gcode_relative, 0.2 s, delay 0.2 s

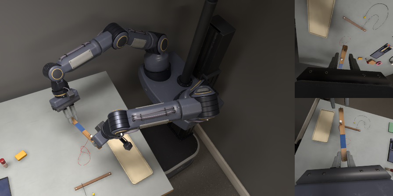R 642 5 198, -2 51 -86, 97 22 10, 17. L 603 166 225, 19 -33 -92, 95 29 9, 32. Camera 836 654 1240, -41 -44 -80, -82 56 11

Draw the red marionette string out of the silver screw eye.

T1 G91 G1 X0.0 Y0.1 Z0.0 A0.0 B0.0 C0.0 S0.0
T2 G91 G1 X1.4 Y-14.6 Z5.3 A7.0 B3.1 C6.9 S31.6
